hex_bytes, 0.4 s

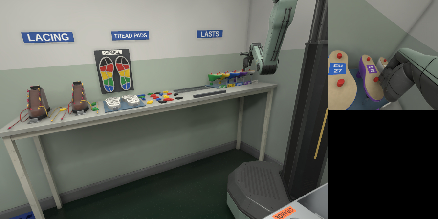R 743 161 1564, -2 96 28, 31 -26 91, 0, tips 28 53 97, 23 58 149, 8 52 90, -13 48 80. Base. Camera 1111, -2 31 95, 100 7 0

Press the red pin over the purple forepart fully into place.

81E7F77F6800800800FFF8008008008017EF7FE800800800800800800800800800
